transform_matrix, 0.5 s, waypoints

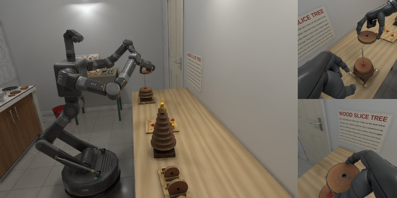R 584 39 295, -6 60 -80, 96 24 11, 83, tips 15 -1 124, 23 92 127, 6 101 125, -10 43 56, -22 42 51. L 499 257 325, -19 -36 -91, -89 46 0, 20, tips 15 -23 124, 15 -71 126, 7 -43 74, -10 -40 66, -21 -39 59. Base. Camera 490 -1504 628, 6 93 -35, 99 -9 -6
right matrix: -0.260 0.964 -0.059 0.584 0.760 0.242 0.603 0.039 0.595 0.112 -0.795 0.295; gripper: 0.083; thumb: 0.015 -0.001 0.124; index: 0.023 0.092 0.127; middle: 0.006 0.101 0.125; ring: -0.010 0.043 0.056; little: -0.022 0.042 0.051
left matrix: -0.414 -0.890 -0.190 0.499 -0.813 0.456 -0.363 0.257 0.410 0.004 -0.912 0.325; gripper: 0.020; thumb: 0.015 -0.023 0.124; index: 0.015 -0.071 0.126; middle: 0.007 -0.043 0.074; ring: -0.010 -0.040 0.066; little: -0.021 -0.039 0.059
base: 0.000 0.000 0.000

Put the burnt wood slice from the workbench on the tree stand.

right matrix: -0.260 0.964 -0.059 0.570 0.760 0.242 0.603 0.092 0.595 0.113 -0.796 0.290; gripper: 0.068; thumb: 0.014 0.012 0.125; index: 0.023 0.090 0.126; middle: 0.007 0.091 0.125; little: -0.021 0.042 0.051
left matrix: -0.414 -0.890 -0.190 0.499 -0.813 0.455 -0.364 0.257 0.410 0.004 -0.912 0.324; ring: -0.010 -0.040 0.065; little: -0.022 -0.039 0.059
